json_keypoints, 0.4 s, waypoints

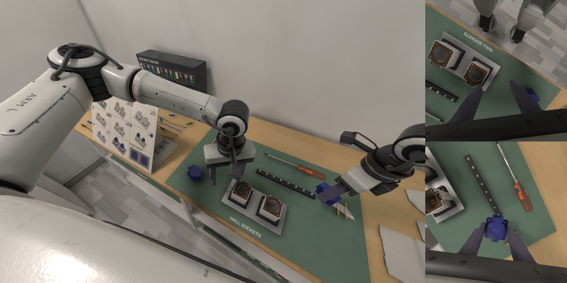R 435 -273 103, 8 1 -100, 66 -75 4, 54. L 380 54 104, 0 -1 -100, -47 88 -1, 72. Base. Camera 145 25 546, 64 21 -74, 31 -95 0
{"right": {"points": [425.3, -274.5, 222.2, 410.2, -245.4, 101.0, 458.9, -300.9, 104.1]}, "left": {"points": [379.9, 55.0, 223.6, 358.6, 94.7, 103.3, 401.3, 13.7, 103.8]}, "base": [0.0, 0.0, 0.000]}

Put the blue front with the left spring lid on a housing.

{"right": {"points": [366.4, -174.2, 246.1, 376.0, -143.0, 126.3, 386.1, -206.0, 127.7]}, "left": {"points": [398.7, 158.1, 208.7, 362.6, 186.6, 88.8, 434.5, 129.9, 88.6]}}
